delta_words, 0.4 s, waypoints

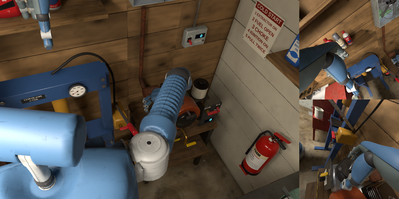R 135 1354 1075, -1 100 0, -98 -1 22, 122, tips 26 1 198, 42 148 200, 11 149 200, -18 65 106. L -324 500 736, 0 100 0, 38 0 -92, 154, tips 26 17 196, 37 -167 199, 7 -168 200, -22 -168 194. Camera 1438, 5 76 65, 100 -6 0

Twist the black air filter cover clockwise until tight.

R left 1 away 1 tipaway 0 close 23t500511500i500489500m500488500r500500500 L away 1 tipaway 0
